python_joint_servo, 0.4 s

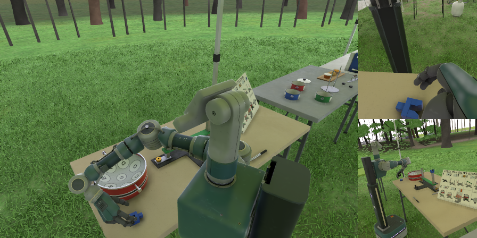R joints 88 1 -112 66 138 -103 -75, 391 38 61, -33 -56 -75, -86 51 0, 68, tips 15 5 124, 24 88 126, 7 88 126, -10 40 66, -21 39 60. Torso joints 616. Base. Camera -68 392 822, 45 -73 -52, -85 -52 -1
arm.servo_j([1.529, 0.026, -1.960, 1.158, 2.410, -1.793, -1.301])
arm.gripper.move(0.068)
arm.move_thumb(0.015, 0.005, 0.124)
arm.move_index(0.024, 0.088, 0.126)
arm.move_middle(0.007, 0.088, 0.126)
arm.move_ring(-0.010, 0.040, 0.066)
arm.move_little(-0.021, 0.039, 0.060)
torso.move(0.616)
base.move(0.000, 0.000, 0.000)

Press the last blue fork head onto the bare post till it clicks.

arm.servo_j([1.530, 0.029, -1.963, 1.163, 2.408, -1.782, -1.303])
arm.gripper.move(0.065)
arm.move_thumb(0.015, 0.008, 0.124)
arm.move_index(0.024, 0.086, 0.126)
arm.move_middle(0.007, 0.085, 0.126)
arm.move_ring(-0.010, 0.040, 0.065)
